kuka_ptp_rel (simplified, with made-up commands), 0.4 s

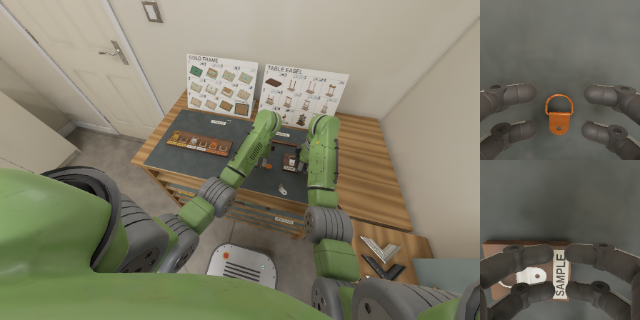R joints -5 0 64 46 123 144 -54, 547 -155 876, 0 0 -100, -100 -5 0, 8, tips 18 -12 131, 18 12 130, -18 12 130, -18 -12 131. L joints -20 9 49 53 122 146 -35, 539 30 863, 0 0 -100, 100 5 0, 37, tips 18 26 131, 18 -26 130, -18 -28 131, -18 27 131. Torso joints 674. Base. Camera 102 18 1508, 54 14 -83, 25 -97 0

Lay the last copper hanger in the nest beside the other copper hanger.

R: PTP_REL {A1 -0.06, A2 -0.11, A3 0.11, A4 0.05, A5 -0.08, A6 0.06, A7 0.00}
L: PTP_REL {A1 0.12, A2 -0.39, A3 -0.35, A4 0.72, A5 0.50, A6 -0.49, A7 0.30}
L: SET_ring({ring_x 0.0, ring_y -1.1, ring_z -0.5})
